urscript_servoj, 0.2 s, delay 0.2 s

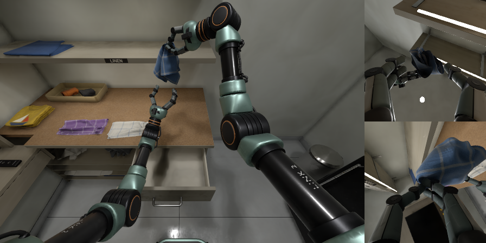R joints 72 -13 62 36 -82 160, 744 50 1311, 52 74 -42, -39 -23 -89, 0, tips 0 -8 145, 12 1 147, -12 2 146. L joints 28 -9 60 151 -46 118, 723 85 1117, 70 -31 64, 41 91 0, 77, tips 0 48 145, 12 -47 147, -12 -46 147. Torso joints 726. Base. Head 0 45. Camera 137 0 1490, 70 0 -71, 0 -100 0
servoj([1.2642, -0.2330, 1.0892, 0.6216, -1.4233, 2.7902]) # right
rq_move(255) # right
set_thumb([0.000, -0.008, 0.145]) # right
set_index([0.012, 0.001, 0.147]) # right
set_middle([-0.012, 0.002, 0.146]) # right
servoj([0.4817, -0.1599, 1.0500, 2.6342, -0.7973, 2.0545]) # left
rq_move(99) # left
set_thumb([0.000, 0.048, 0.145]) # left
set_index([0.012, -0.047, 0.147]) # left
set_middle([-0.012, -0.046, 0.147]) # left
set_torso([0.726])
set_base([0.000, 0.000, 0.0000])
set_head([0.0016, 0.7867])

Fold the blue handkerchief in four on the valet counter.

set_thumb([0.000, 0.015, 0.131]) # right
set_index([0.012, -0.018, 0.135]) # right
set_middle([-0.012, -0.015, 0.137]) # right
rq_move(98) # left
set_middle([-0.012, -0.047, 0.147]) # left
set_base([0.000, 0.000, -0.0001])
set_head([0.0016, 0.7884])
